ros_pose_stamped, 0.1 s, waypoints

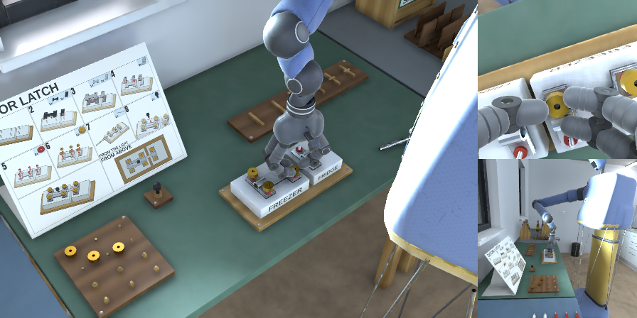R 450 -167 75, 0 0 -100, 66 75 0, 12, tips 0 -20 159, 15 15 161, -15 14 162. Base. Camera 48 766 1111, 36 -61 -71, -86 -52 1
pose: {position: {x: 0.4504, y: -0.1665, z: 0.0752}, orientation: {x: -0.356, y: -0.935, z: 0.000, w: 0.001}}
gripper: {position: 0.0117}
thumb: {thumb_x: 0.0000, thumb_y: -0.0199, thumb_z: 0.1592}
index: {index_x: 0.0152, index_y: 0.0145, index_z: 0.1607}
middle: {middle_x: -0.0152, middle_y: 0.0141, middle_z: 0.1616}
base: {forward: 0.0000, left: 0.0000, turn_left: 0.000}

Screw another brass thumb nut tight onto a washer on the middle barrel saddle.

pose: {position: {x: 0.4494, y: -0.1668, z: 0.0745}, orientation: {x: -0.649, y: -0.761, z: -0.004, w: 0.001}}
gripper: {position: 0.0000}
thumb: {thumb_x: 0.0000, thumb_y: -0.0003, thumb_z: 0.1469}
index: {index_x: 0.0152, index_y: -0.0035, index_z: 0.1512}
middle: {middle_x: -0.0152, middle_y: -0.0030, middle_z: 0.1504}
base: {forward: -0.0002, left: 0.0003, turn_left: 0.000}
